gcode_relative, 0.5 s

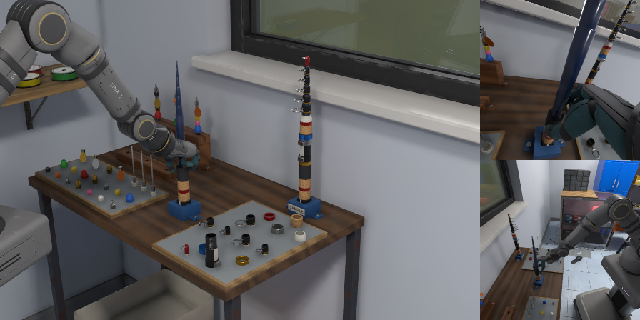R 591 -136 120, 39 31 -87, 63 -78 0, 21, tips 13 16 104, 13 63 105, 6 37 60. Base. Camera -677 -905 748, 83 41 -38, 43 -90 -2

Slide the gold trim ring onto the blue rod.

G91 G1 X-18.1 Y-20.7 Z1.1 A0.0 B0.0 C0.0 S21.4
M100 (middle) 0.0 0.1 1.3
